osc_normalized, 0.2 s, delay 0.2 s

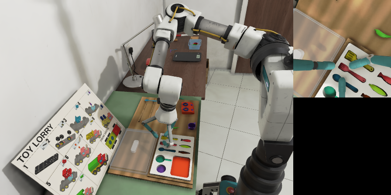R 433 43 29, 17 2 -99, -98 -7 -17, 33, tips 0 -23 167, 20 11 167, -20 11 168. Camera 255 610 699, 30 -76 -58, -95 -30 -9

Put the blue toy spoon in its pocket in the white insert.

[0.157, -0.279, 0.072, 0.070, -0.249, 0.001, 0.62, 0.000, 0.000, 0.000, 0.000, 0.000, 0.000, 0.000, 0.000, 0.000]
